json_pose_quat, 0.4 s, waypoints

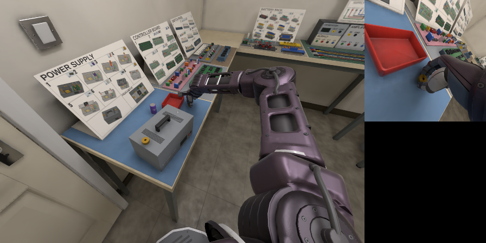R 600 -380 15, 0 0 -100, 92 -38 0, 16, tips 13 26 105, 20 54 105, 5 54 105, -8 36 47, -18 35 43. Base. Head -31 46. Camera 120 -44 482, 60 -36 -72, -51 -86 0
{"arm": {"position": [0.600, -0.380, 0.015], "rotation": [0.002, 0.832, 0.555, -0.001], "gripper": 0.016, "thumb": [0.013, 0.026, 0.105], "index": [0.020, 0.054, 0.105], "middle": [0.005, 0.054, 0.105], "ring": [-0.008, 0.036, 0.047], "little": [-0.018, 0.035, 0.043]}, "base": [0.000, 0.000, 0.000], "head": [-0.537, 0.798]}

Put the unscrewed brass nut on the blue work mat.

{"arm": {"position": [0.600, -0.380, 0.014], "rotation": [0.001, 0.832, 0.555, -0.002], "gripper": 0.019, "thumb": [0.013, 0.023, 0.105], "index": [0.020, 0.057, 0.105], "middle": [0.005, 0.056, 0.105]}}
